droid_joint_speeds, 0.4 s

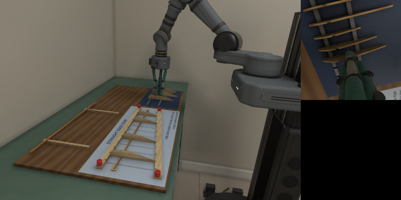R joints 33 -12 38 118 -7 28 32, 502 -203 858, 0 0 -100, -86 -50 0, 19. Torso joints 770. Base. Camera 331 941 1224, 18 -92 -34, -98 -20 4

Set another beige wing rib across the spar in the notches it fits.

[0.00, 0.01, 0.16, 0.03, 0.06, -0.22, 0.05, 0.86, 0.000, 0.000, 0.000, 0.000]
